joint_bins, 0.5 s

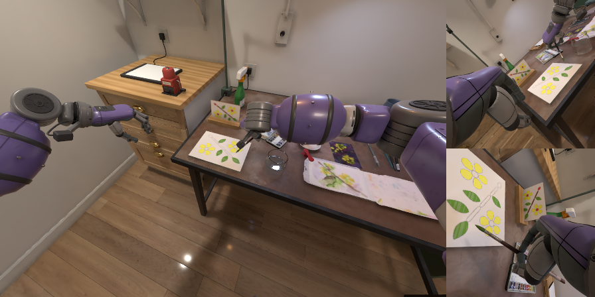R joints 104 52 -91 105 32 -76 42, 578 -274 112, 5 -52 -85, 98 19 -6, 0, tips 18 37 106, 19 54 108, 6 45 63, -10 43 56. L joints 83 38 -39 80 89 -66 -40, 619 131 190, 13 -25 -96, -45 85 -28, 32, tips 15 -23 124, 21 -70 126, 4 -70 125, -13 -71 122. Torso joints 393. Base. Camera 176 -23 523, 66 -19 -72, -28 -96 0

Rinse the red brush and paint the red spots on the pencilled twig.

162 139 120 153 145 74 63 0 128 128 128 128 128 128 128 128 128 128 128 128 128 128 128 128 128 128 128 84 128 128 128 128 128 128 128 128 128 128 128 128 128 128 128 128
